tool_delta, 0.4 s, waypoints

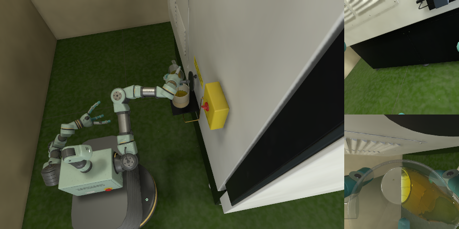R -31 977 888, 19 40 90, -40 86 -30, 85, tips 0 -47 146, 38 26 147, -49 33 146. L -544 1151 717, 78 22 59, 61 -1 -79, 142, tips 0 82 147, 71 -41 147, -71 -41 147. Camera 1937, -5 86 51, 100 6 0

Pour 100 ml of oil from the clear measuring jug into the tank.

R500508509479511491485t501514499i464485488m535483492 L500500500500500500500
